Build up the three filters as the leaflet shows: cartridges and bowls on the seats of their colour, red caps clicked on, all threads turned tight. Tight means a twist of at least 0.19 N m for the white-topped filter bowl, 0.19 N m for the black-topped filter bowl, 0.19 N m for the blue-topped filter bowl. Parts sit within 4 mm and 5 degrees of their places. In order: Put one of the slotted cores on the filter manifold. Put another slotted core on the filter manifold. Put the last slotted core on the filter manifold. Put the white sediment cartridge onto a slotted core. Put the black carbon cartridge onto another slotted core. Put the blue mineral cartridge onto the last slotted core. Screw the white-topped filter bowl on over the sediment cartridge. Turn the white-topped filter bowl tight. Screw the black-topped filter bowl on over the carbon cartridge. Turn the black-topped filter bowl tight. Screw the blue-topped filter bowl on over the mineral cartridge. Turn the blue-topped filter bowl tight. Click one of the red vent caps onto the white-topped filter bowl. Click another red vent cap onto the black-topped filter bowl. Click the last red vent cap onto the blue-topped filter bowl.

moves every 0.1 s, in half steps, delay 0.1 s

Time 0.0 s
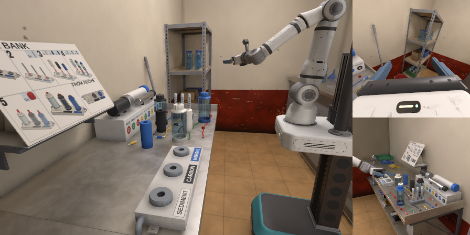C518 R585512585465507594590474535110e683459518

hold
B500500503
B500500509
B499500520
B498500534
R500500498 B498500547
B498500559
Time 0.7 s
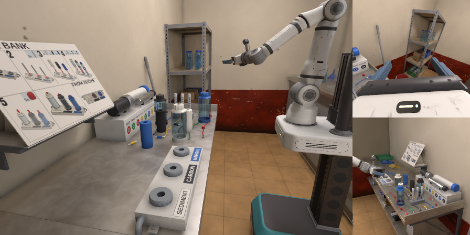C518 R583512581462507592588474539110e684459518

R498500498 B498500570
B498500581
B498500592
R496500498 B498499601
B498499607
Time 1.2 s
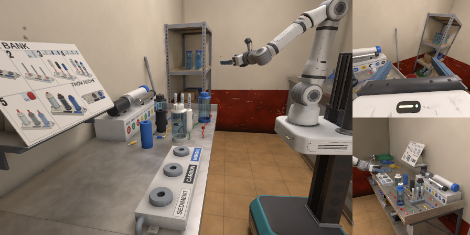C518 R574512563447507584581474553110e684459517

R502500500500498500500 B498500612
B497499617
R500500500 B495498621
B497501620
B498500618
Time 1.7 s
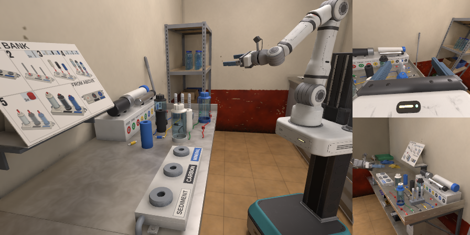C518 R567512526422507562559474576110e686459518

B494495607
B496498600
B498501592
B496496582
R503496520 B497497576
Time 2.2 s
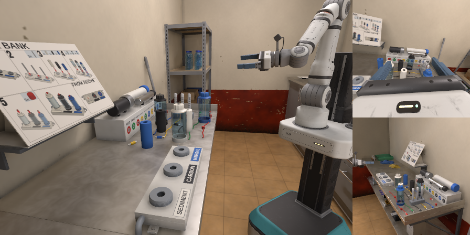C518 R570512490408507539536473589110e687459517

B499499568
B499496559
B498496549
R499500508 B500497538
B500496528
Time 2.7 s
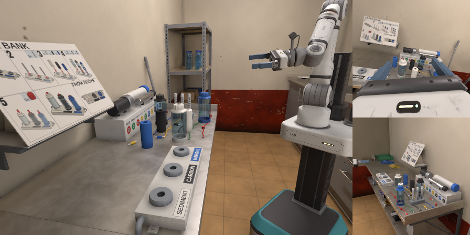C518 R578512472402507521518474595110e688459518

R499500503500502500500 B502496519
B508496519
B517497527
B526497542
B535498559
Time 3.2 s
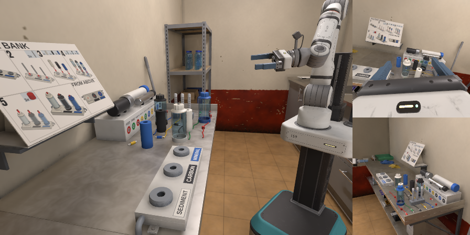C518 R577512465402507519516474595110e686459516

B542500577
R500500496 B548502590
B552503599
R501500497 B555505603
B556506604
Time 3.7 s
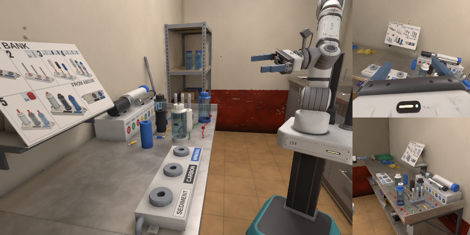C518 R570512432400507503501474597110e671459500

B555507603
B552508597
B546508586
B538508572
B531511553
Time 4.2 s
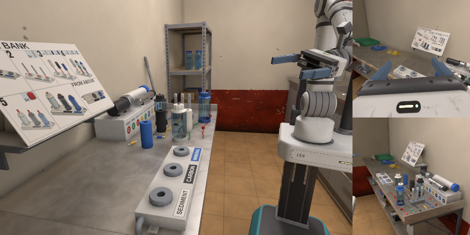C518 R574512387403507478477474594110e654459477

R502500498 B521512533
R498500504 B511512513
B504514494
R500500502 B501514486
B501514478
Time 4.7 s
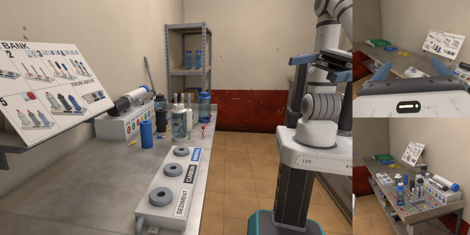C518 R579512372405507469468474591110e649459468

R498500500 B503514469
B504514458
R500500500 B506514445
B507513433
R498500502 B508513421
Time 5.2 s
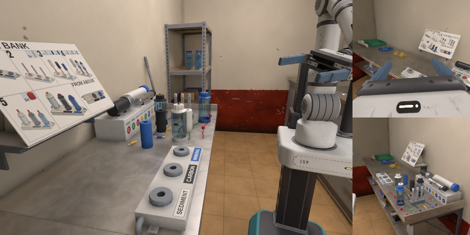C518 R571512375403507475474474593110e648459466

B510513410
B511512400
R498500500500502500500 B512512389
B513511380
B513511370
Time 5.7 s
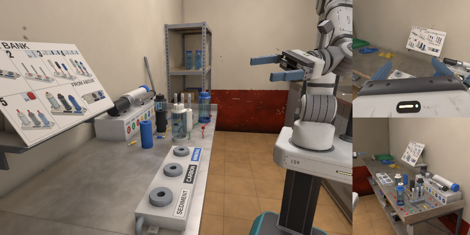C518 R551512386400507495493474596110e645459461

R498500501 B513510364
B513509361
B514507361
B513508359
B513507360
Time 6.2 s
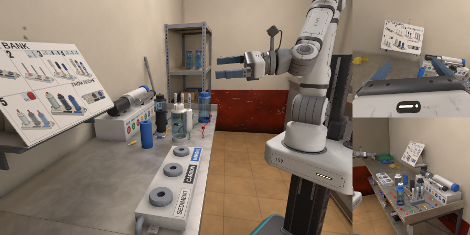C518 R527512413404507525523474594110e640459455

R506498501 B516502366
B515503368
B512506374
B515500385
B516499393
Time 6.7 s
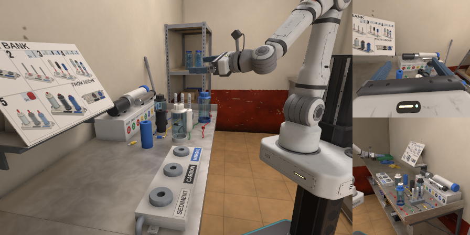C518 R517511444416506553550474582110e635459451

B512503401
R517492486 B514500409
B515497417
B512501425
B511500431
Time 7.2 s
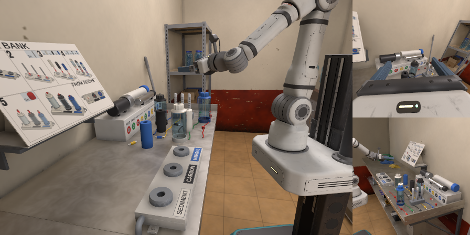C518 R511513478434507575571474565110e628459450

B510497441
R491504508 B507499449
B505499460
R503498495500498500500 B504498473
hold
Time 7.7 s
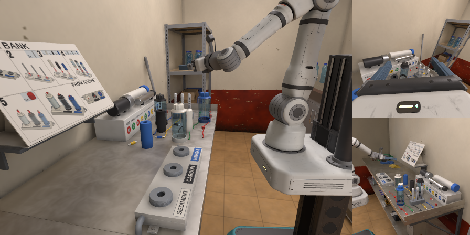C518 R513512490444506582579474556110e624459449

hold
R503498495
hold
hold
hold
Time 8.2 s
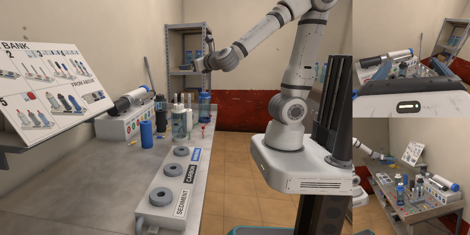C518 R513512493445507583579474555110e624459449

R502498500
hold
hold
B500500500 E496497
E481483
E461465
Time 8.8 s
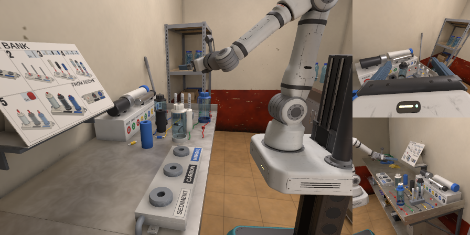C518 R513512493445507583579474555110e624459449

E451456
E461465
hold
hold
hold
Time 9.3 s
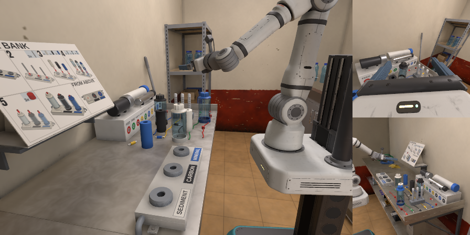C518 R513512493445507583579474555110e624459449

hold
hold
hold
R500510520496506500495
R500520542490512498485
R500532568482518498500
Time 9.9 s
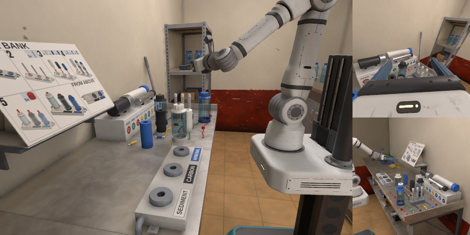C518 R513513496447509584581475553102e624459449

R501540584478524498487
R501546594476526498500
R501548596476528498488
R503546594474528500500
R503546592474528502489
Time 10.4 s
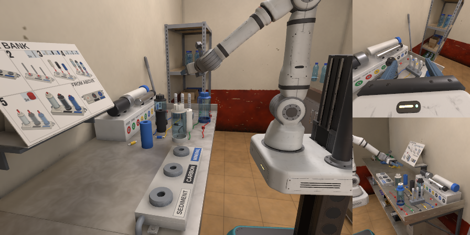C518 R513524519467527590591483538074e611458448

R503546592476528502500
R501546592476530502489
R501546590476530504500
R501544588478530506489
R501544586478528506500
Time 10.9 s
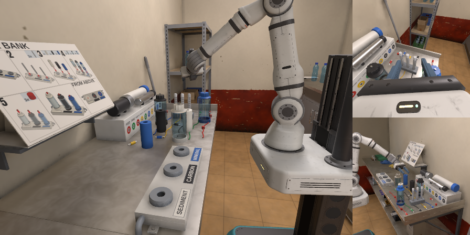C518 R514537544490547588598492516050e593459456

R501544584478528506491
R501540580480528506500
R498536570482524506496
R498526552488518506500
R500516534492512504500
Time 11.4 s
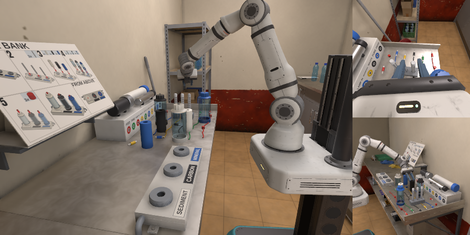C518 R514547565507562578600499492033e577466470

R502506516496506502500
hold
hold
hold
hold
R500506500500506500500
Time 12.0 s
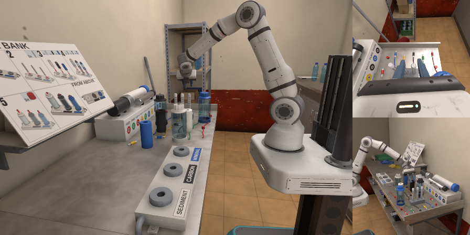C518 R514549568509564576599500488033e575467474

R502514500500512500500
R504522502500518500500
R506524500500522500500
R504518500500520500500
R502512500500512500500
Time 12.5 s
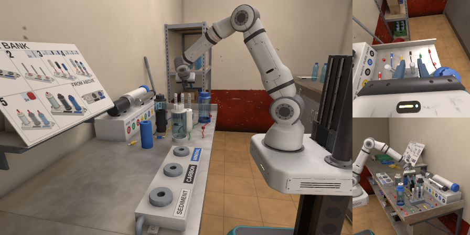C518 R515553568518565574597500476033e570470477

R502508500500506500500
hold
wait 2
R500498500
hold
hold
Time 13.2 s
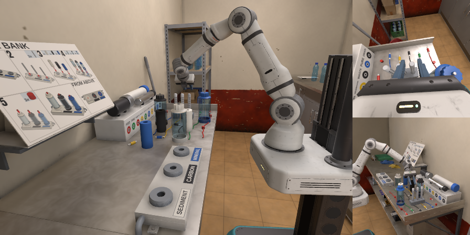C518 R515554568523564573596500470033e568472478

hold
R502522504
R504546510
R504564516
R504566516
R506554512
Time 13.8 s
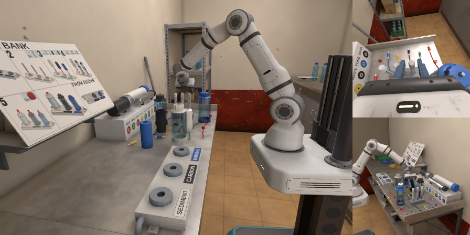C518 R515563570523565573596500470033e565474481

R504538508
R502520504
R500506500
hold
R500498498502500500467
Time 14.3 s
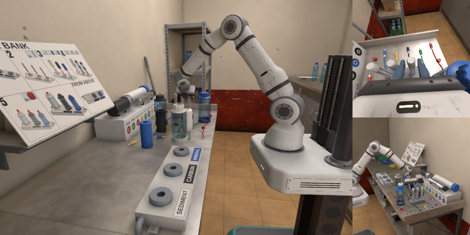C518 R516572572523565573596500470033e562477484

hold
hold
hold
hold
hold
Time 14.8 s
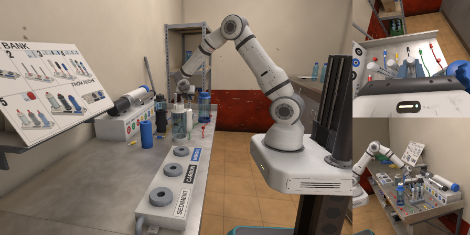C518 R516572572523564573596500470019e562477484

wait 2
R500476500
R500452500
R502426496498498500500
R504418488498496500500
R510426454500486500500
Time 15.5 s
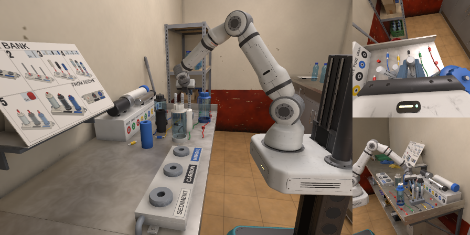C518 R516563571522564573596500471019e566474481

R517446420500476500500
R521456400500468500500
R521460398500468500500
R519464396500468500500
R515466394498466500500
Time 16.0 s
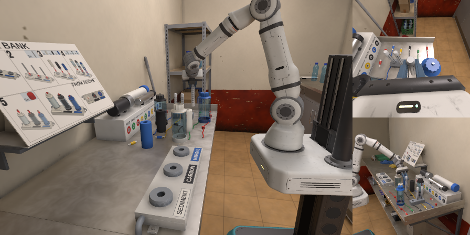C518 R521546549504564577600500495019e584462464

R511470392498466500500
R507476390498466500500
R499482388500466500500
R493486386500464500500
R489492384498464500500
